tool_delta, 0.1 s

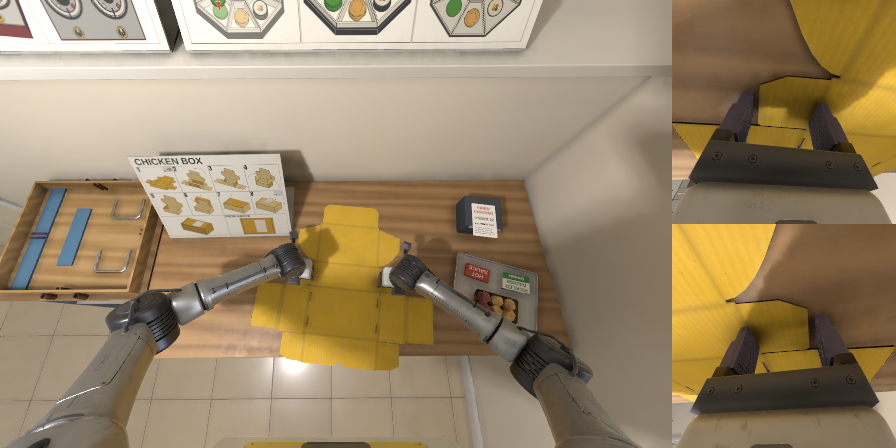R 181 872 136, -5 100 0, 99 5 -10, 70. L -116 872 166, 5 100 0, 99 -5 -10, 70. Base. Head 0 69. Camera 886, 0 93 36, 100 0 0

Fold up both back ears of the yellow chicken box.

R500499504501500500499 L500501504499500500499 B500500500
